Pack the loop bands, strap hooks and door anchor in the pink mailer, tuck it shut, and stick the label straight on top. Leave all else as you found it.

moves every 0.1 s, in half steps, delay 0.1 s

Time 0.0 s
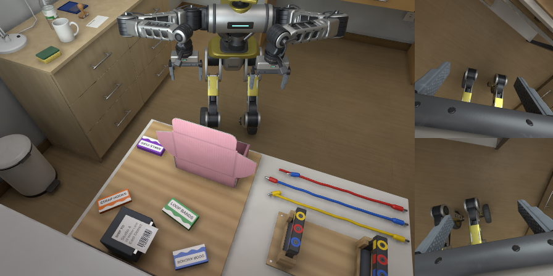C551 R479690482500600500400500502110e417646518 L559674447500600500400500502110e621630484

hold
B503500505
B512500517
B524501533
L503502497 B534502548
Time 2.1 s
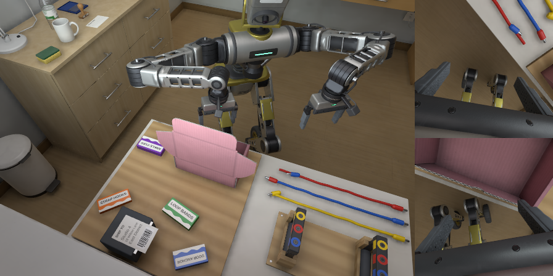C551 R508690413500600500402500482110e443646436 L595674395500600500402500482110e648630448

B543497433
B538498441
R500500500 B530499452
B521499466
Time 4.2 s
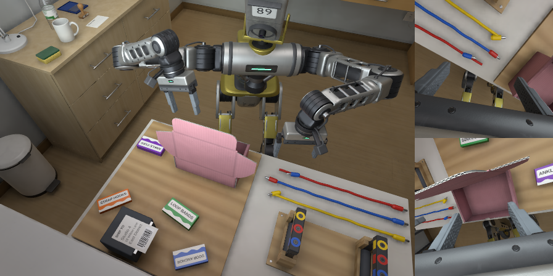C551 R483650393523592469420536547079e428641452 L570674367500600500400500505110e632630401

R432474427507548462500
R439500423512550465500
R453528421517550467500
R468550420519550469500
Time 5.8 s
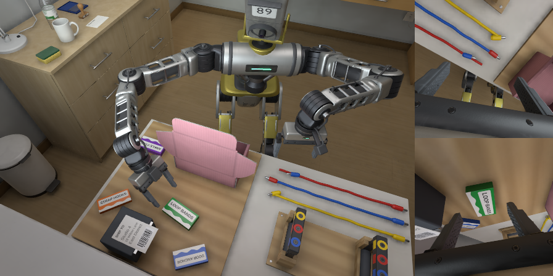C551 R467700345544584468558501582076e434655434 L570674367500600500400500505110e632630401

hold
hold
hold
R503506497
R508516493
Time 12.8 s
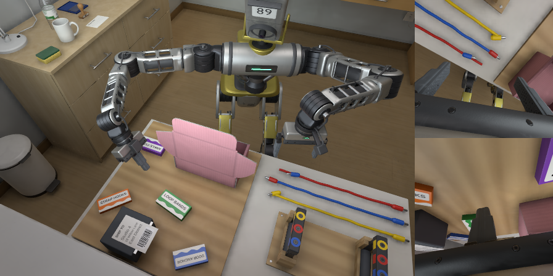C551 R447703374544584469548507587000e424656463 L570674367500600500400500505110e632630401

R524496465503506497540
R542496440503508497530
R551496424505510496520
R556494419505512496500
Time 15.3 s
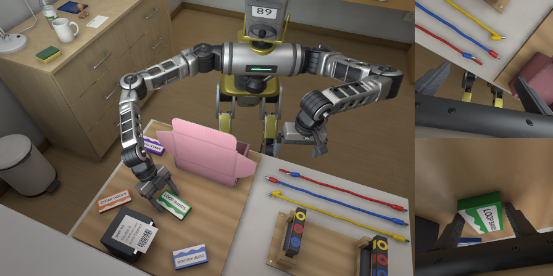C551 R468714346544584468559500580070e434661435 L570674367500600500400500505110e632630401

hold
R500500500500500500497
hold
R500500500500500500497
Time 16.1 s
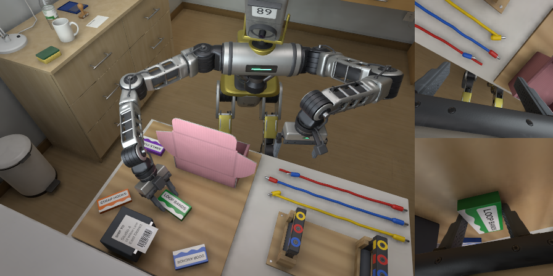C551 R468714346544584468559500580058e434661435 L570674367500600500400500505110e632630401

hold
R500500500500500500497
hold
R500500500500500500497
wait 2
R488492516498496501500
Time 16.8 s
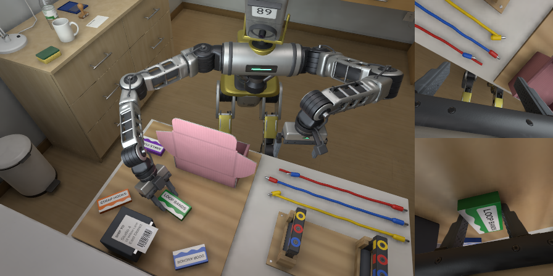C551 R468714346544584468559500580055e434661435 L570674367500600500400500505110e632630401

R474480536498494501500e479484538
R453468562498494501500
R441464582497492503500
R433464598497494503500
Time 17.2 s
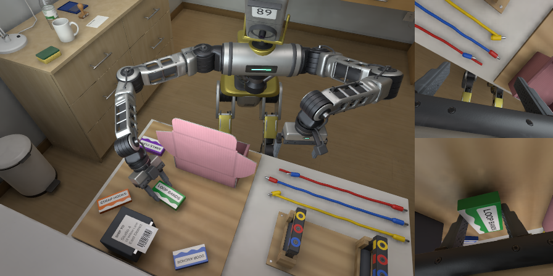C551 R461710356544584468556502583055e430659442 L570674367500600500400500505110e632630401

R432466602499494503500
R433464606499494503500
R438462606498494501500
R443460609
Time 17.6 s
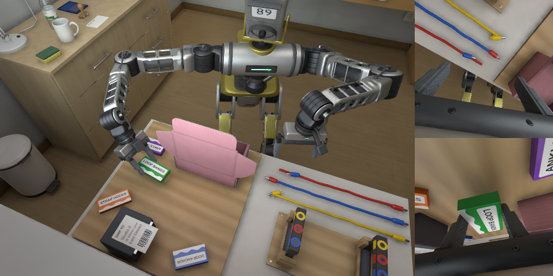C551 R447702378543584468553505585055e424657464 L570674367500600500400500505110e632630401

R451456608500496500500
R468448609
R490444606501498502500
R528444594e521508584
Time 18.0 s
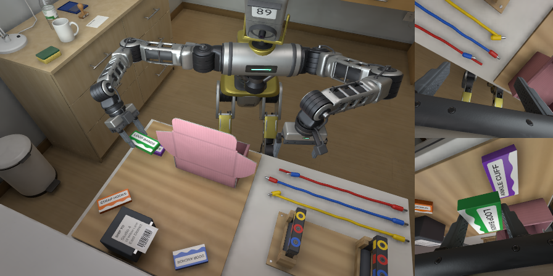C551 R438692401544584469551506586055e424656486 L570674367500600500400500505110e632630401

R562448574502502499500e524512566
R594460543501504497500e514508537
R615472517501504497500e504500513
R624488493503504497500e492498482
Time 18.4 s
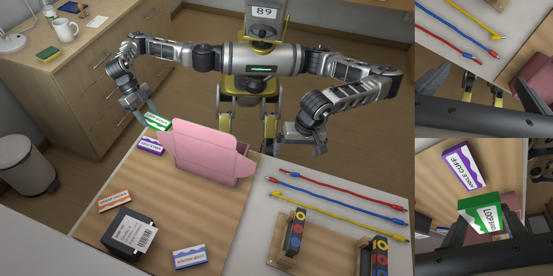C551 R453683414543584468553506585055e429657501 L570673367500600500400500505110e632630401

R625498476503506497500e483494453
R624508460503506495500
R621514450501506496500
R612520438501506497500
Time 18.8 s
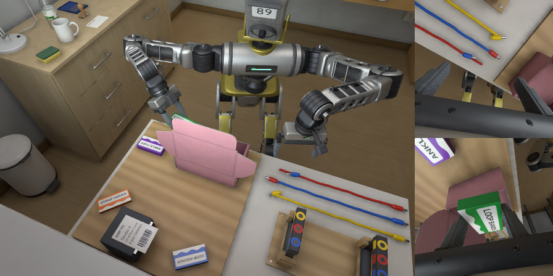C551 R479683409543584468556503583055e426656492 L570674367500600500400500505110e632630401

R607522427501506497500
R597526418501506496500
R587526417501506496500e520504361
R566520430501506497500e522504392
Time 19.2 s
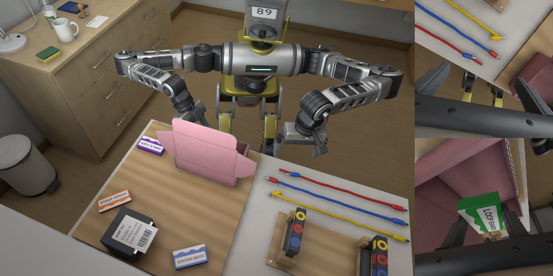C551 R500689394543584467560501580055e424655463 L570674367500600500400500505110e632630401

R545514450e520504426
R522508472499502498500e511504463
Re503500489
hold
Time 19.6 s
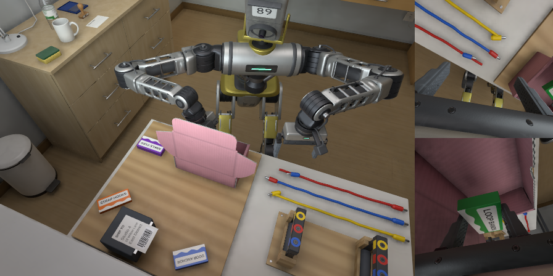C551 R508691385543584467561500579055e428656447 L570674367500600500400500505110e632630401

R500500500
R500504500
R500516500
R500534500
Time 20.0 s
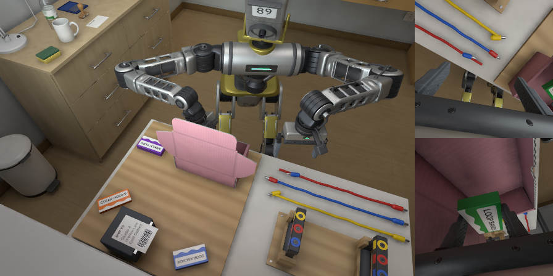C551 R508692385543584466561500579055e428656447 L570674367500600500400500505110e632630401

R498560501
R498580501
R498580501
R500566500
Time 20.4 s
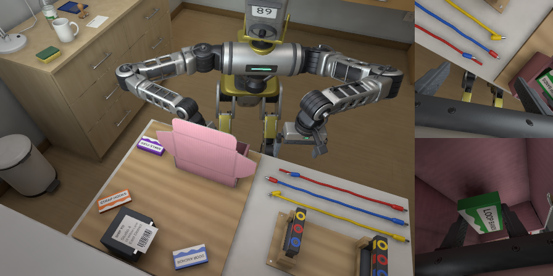C551 R508706385543584467561500579055e428660448 L570674367500600500400500505110e632630401

R500542500
R500522500
R500508500
R500504500500500500515
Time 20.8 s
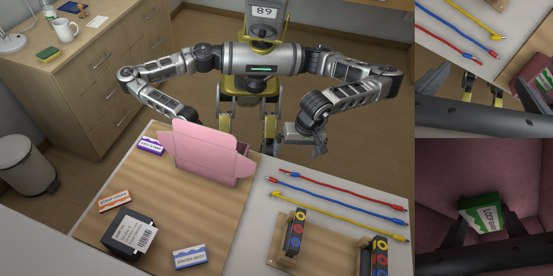C551 R508714385543584466561500579055e428663448 L570674367500600500400500505110e632630401

hold
hold
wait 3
R503478503496494499500
R504452505490488501500
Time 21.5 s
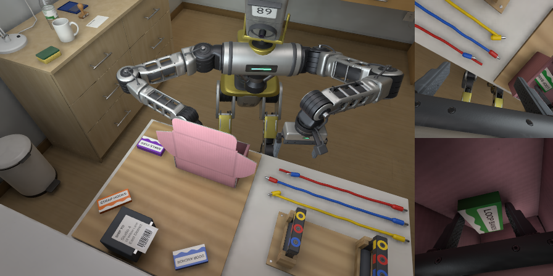C551 R508714384543584466561500579070e428663448 L570674367500600500400500505110e632630401

R506416506482482502500
R508392512477478501500
R506378517476476504500e492464521 Le500502500
R500374519478478505500
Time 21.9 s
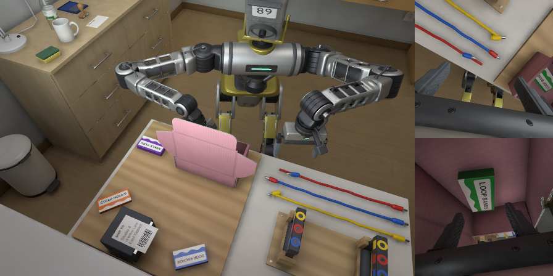C551 R509698386547580462551510585070e426659451 L570674367500600500400500505110e632630401

R490374520480480504500
R479376519483482506500
R468380517483482507500
R456386514484482509500
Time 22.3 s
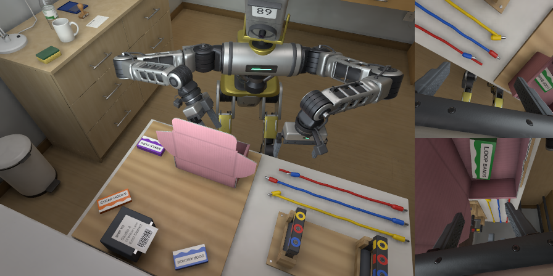C551 R507671391550576458537525589070e425652456 L570674367500600500400500505110e632630401

R438394510485484511500
R423404504485484513500
R408422494488482516500
R394442486490484522500
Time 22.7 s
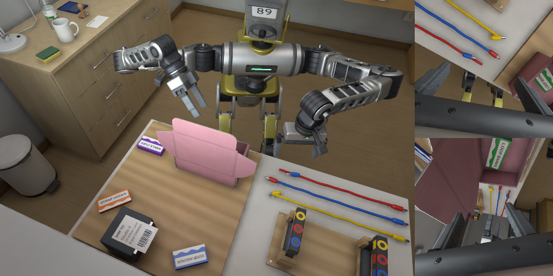C551 R494647393549575455523539589070e425649458 L570674367500600500400500505110e632630401

R386470472493484525500e501492497
R382496461496486527500e502494493
R383524452501488529500e503498489
R392548445504488530500
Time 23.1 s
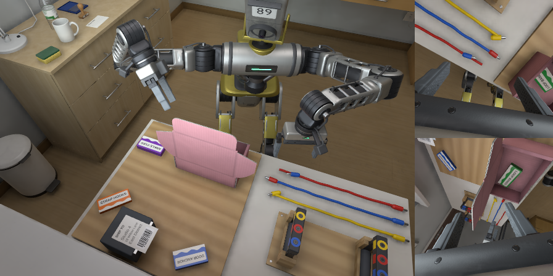C551 R471639388542580456505546589070e425647457 L570674367500600500400500505110e632630401

R400566438505490530500
R409580435507492529500
R420590434510492530500
R430596432510492530500
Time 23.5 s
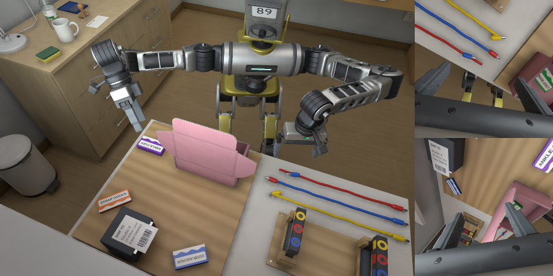C551 R450651376529588463488542590070e426648452 L570674367500600500400500505110e632630401

R436602432512492530500
R441606435514492529500
R448610437516492530500
R451612440517490532500
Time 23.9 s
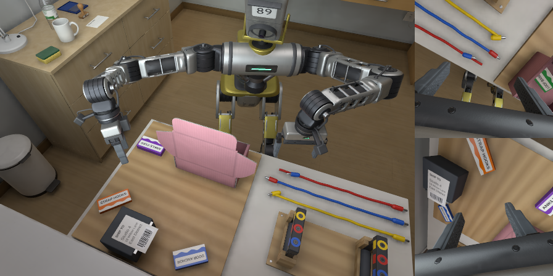C551 R436671363513595472474530592070e430650443 L570674367500600500400500505110e632630401

R450612445519490534500
R449606452522490535500
R457584466520492529500
R468558479514494523500
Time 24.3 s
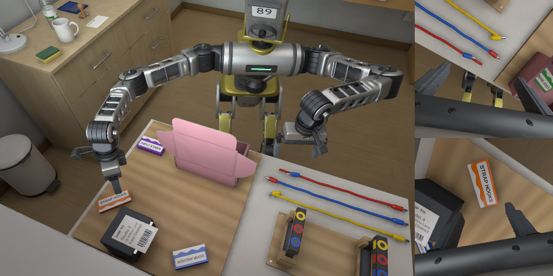C551 R426693351493599486462510592070e437654429 L570674367500600500400500505110e632630401

R482530491507496515500
hold
hold
hold
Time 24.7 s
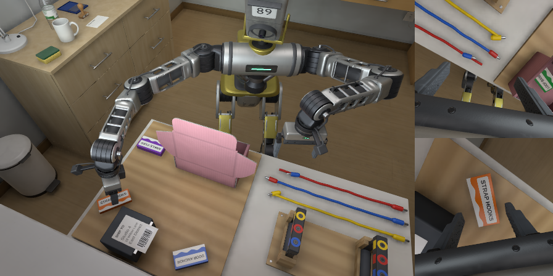C551 R422701349483598492458500591070e441655424 L570674367500600500400500505110e632630401

hold
hold
R497510499
R495522497
R492536496
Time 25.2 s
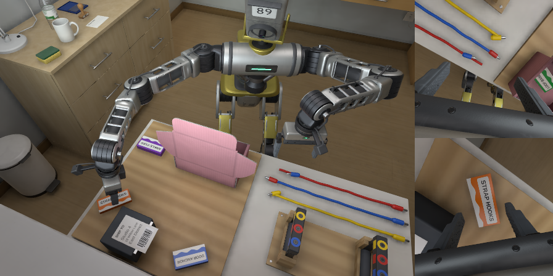C551 R421702349482598492459500591070e441656424 L570674367500600500400500505110e632630401

R492544496499500498500
R492548496
R494544496
R495534497
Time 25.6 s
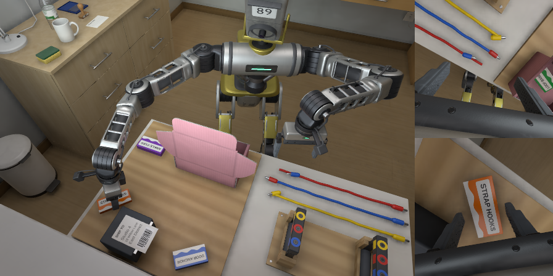C551 R420710348483598492459500591070e442659423 L570674367500600500400500505110e632630401

R497520499500500500497
hold
R500502500500500500497
hold
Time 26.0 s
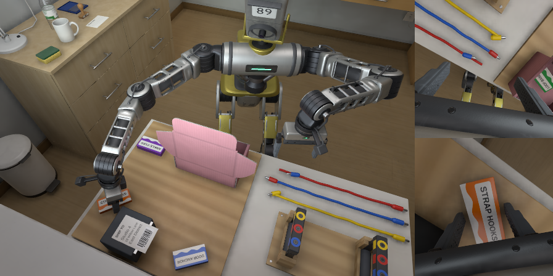C551 R419715347483598492459500591067e443661422 L570674367500600500400500505110e632630401

R500500500500500500497
hold
R500500500500500500497
hold
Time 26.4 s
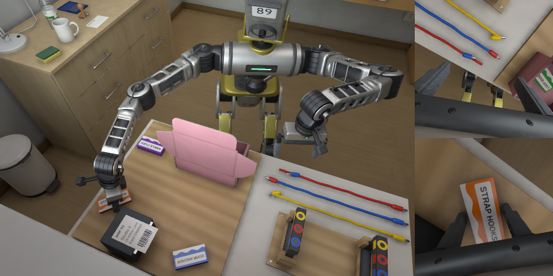C551 R419715348483598492459500591061e443661422 L570674367500600500400500505110e632630401

R500500500500500500497
hold
R500500500500500500497
hold
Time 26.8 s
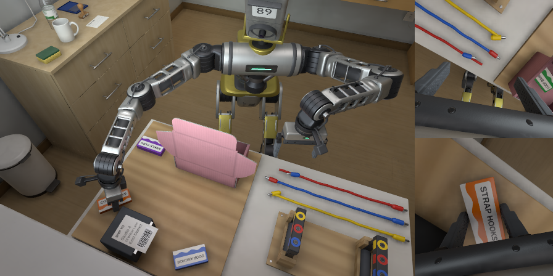C551 R419715347483598492459500591055e443661422 L570674367500600500400500505110e632630401

R500500500500500500497
hold
R500500500500500500497
hold
hold
R500500500500500500497
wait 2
R501492516499494498500
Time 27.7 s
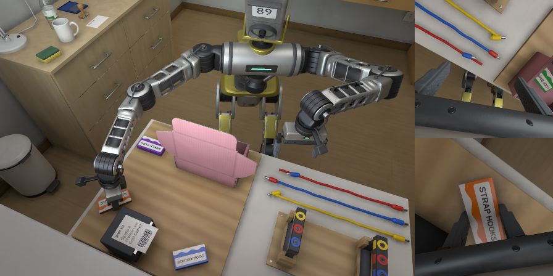C551 R419715348483598492459500591049e443661422 L570674367500600500400500505110e632630401

R504482537496486495500
R505470568496480493500
R511466591497476490500e434480608
R514464609498476492500e441482624
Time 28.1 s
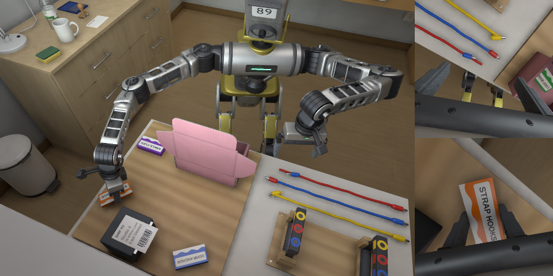C551 R420712355487599489451503587049e435660433 L570674367500600500400500505110e632630401

R521466615498478492500e453486627
R528464617498480492500
R533460613498480494500
R540456609497480497500
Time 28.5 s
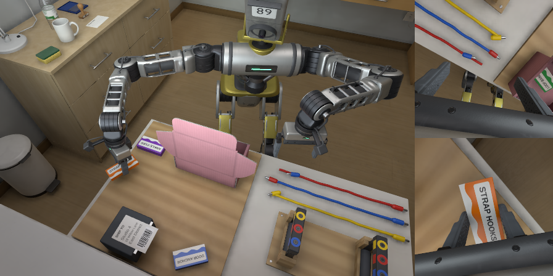C551 R424704379494599485438508578049e424657459 L570674367500600500400500505110e632630401

R549454604499480496500
R562452593499480496500
R573450582499480498500
R589452566500482500500
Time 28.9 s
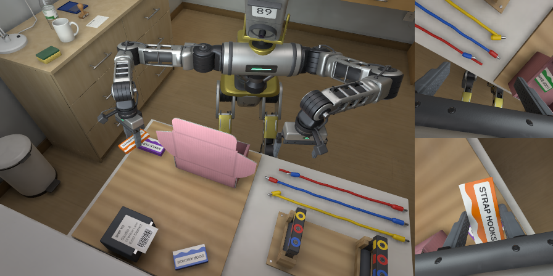C551 R434695401498598482427511567049e424655480 L570674367500600500400500505110e632630401

R600454548500482500500
R609462526501482502500
R618472506499484503500
R619484484501484504500
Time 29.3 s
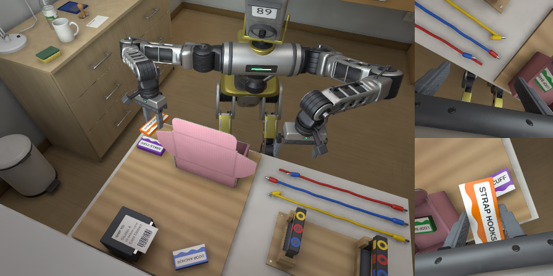C551 R455685412499598481418510557049e424654483 L570674367500600500400500505110e632630401

R619494470501486504500
R617504458501488504500e523488350
R612510449502488506500e535486350
R607516440502490506500e552488355
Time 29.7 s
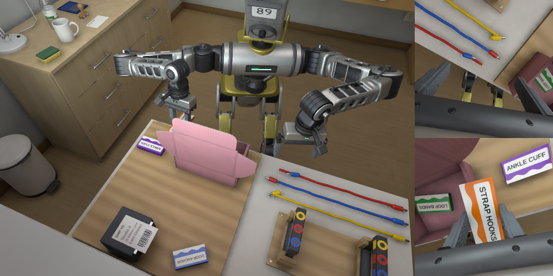C551 R480684406498598481413507549049e425653456 L570674367500600500400500505110e632630401

R603524435501490504500
R595526431501490504500
R587524432501492504500
R566520445499494504500
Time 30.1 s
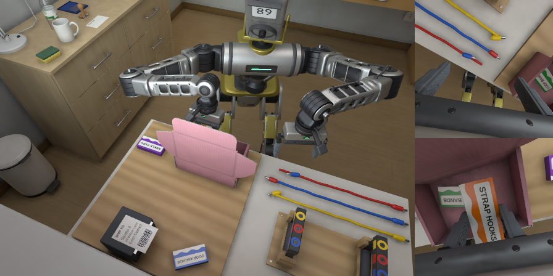C551 R501688393494598483409502542049e439652427 L570674367500600500400500505110e632630401

R544514460499496503500
R520508479
hold
hold
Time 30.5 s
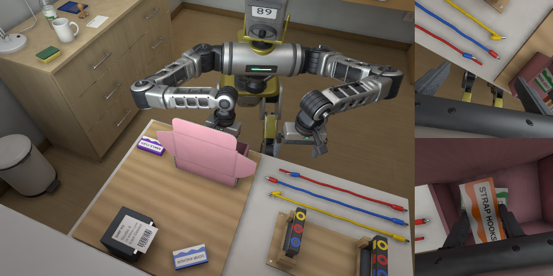C551 R512692384493598483408500539049e449653416 L570674367500600500400500505110e632630401

R497498499500498500500
hold
R500500500
R500502500
